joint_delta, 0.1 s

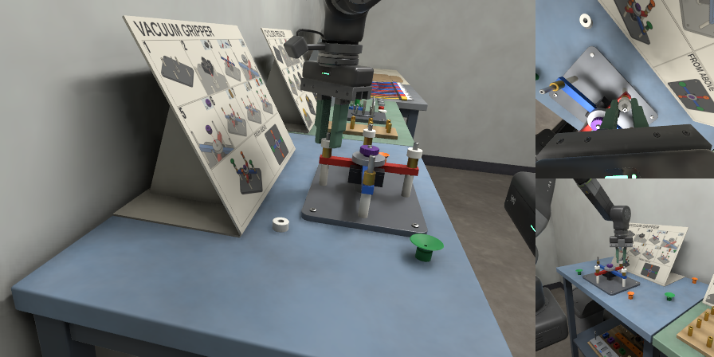R joints -18 36 94 0 50 -39, 513 81 95, 0 0 -100, 84 -54 0, 22. Torso joints 469. Camera 426 703 257, 27 -89 -36, -95 -31 5

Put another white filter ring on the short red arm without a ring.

R501501500500500499513
